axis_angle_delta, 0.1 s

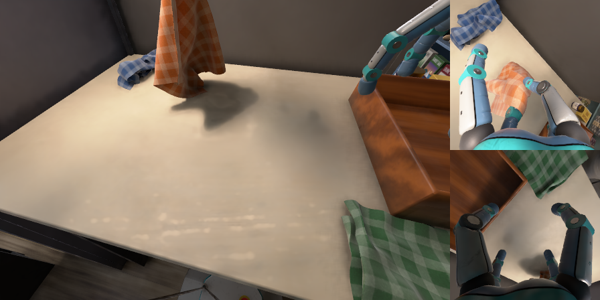R 368 -149 167, -1 0 -100, 0 100 0, 104, tips 0 -59 123, 59 0 123, 0 59 123, -59 0 123. L 564 217 269, 53 0 -85, 85 2 53, 0, tips 0 5 125, 75 0 122, 0 -3 127, -83 0 119. Base. Head 14 49. Camera 152 19 267, 64 16 -75, 25 -97 0

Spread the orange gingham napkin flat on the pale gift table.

right position: 0.0 0.0 0.0; gripper: 10.4; index: 0.0 0.0 0.1; middle: 0.0 0.0 0.0; ring: 0.0 0.0 0.0
left position: -1.3 -1.4 2.5; rotation: 0.11 -0.99 0.02 1.4; thumb: 0.0 -1.8 -1.1; index: 0.0 0.0 0.0; middle: 0.0 2.8 -1.7; ring: -0.2 0.0 -0.2
